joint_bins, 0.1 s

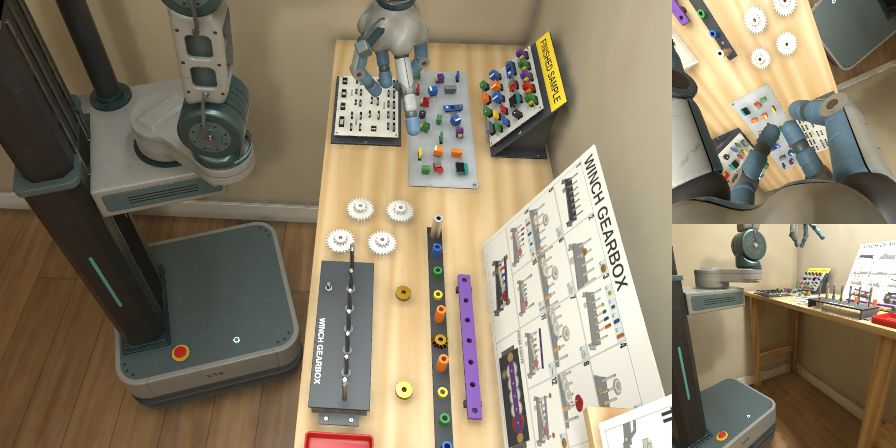R joints 53 -38 -4 94 -28 90 -78, 454 -179 1077, 0 0 -100, 0 100 0, 117, tips 0 -127 136, 21 0 158, 0 10 154, -20 0 158. Torso joints 527. Base. Camera 183 -903 1725, 14 58 -81, 97 -25 -1

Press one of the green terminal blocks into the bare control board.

128 128 128 128 128 128 128 167 128 128 128 128 128 128 128 125 125 128 128 128 128 136 128 132
